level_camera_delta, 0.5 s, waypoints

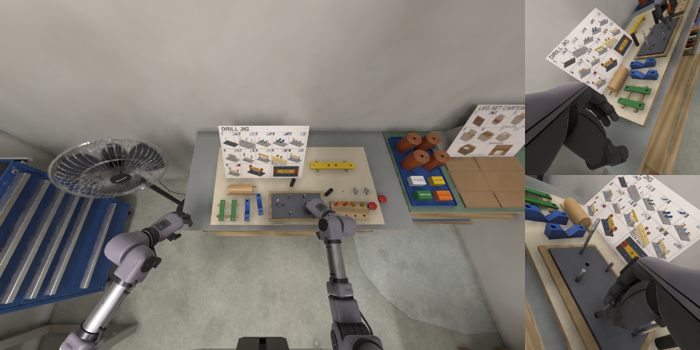R 218 850 185, -6 100 4, -50 -7 86, 0, tips 14 39 124, 21 58 125, 5 49 123, -12 43 56, -28 40 51. L -320 741 90, 0 100 0, -57 0 -82, 39, tips 15 -20 125, 23 -74 125, 5 -75 125, -13 -75 122, -34 -75 110. Base. Head 0 66. Camera 928, 0 91 41, 100 0 0

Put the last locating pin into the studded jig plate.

R500508500t502509497i499490496m500499500r500500500l500499500 L500500500500500500501t500501500i500500500m500500500r500500500l500500500
